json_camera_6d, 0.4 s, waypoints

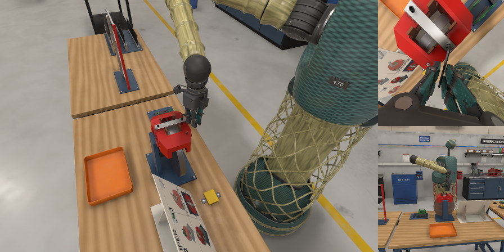R 18 -24 828, -3 68 74, 65 -54 53, 14. Base. Camera 944, 1 -69 -72
{"arm": {"position": [0.018, -0.024, 0.828], "rotation": [-0.757, -0.498, 0.423, 0.652, -0.543, 0.528], "gripper": 0.014}, "base": [0.000, 0.000, 0.000]}

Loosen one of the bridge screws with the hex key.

{"arm": {"position": [-0.012, -0.044, 0.845], "rotation": [-0.757, -0.498, 0.422, 0.653, -0.548, 0.523], "gripper": 0.014}, "base": [0.000, 0.000, 0.000]}
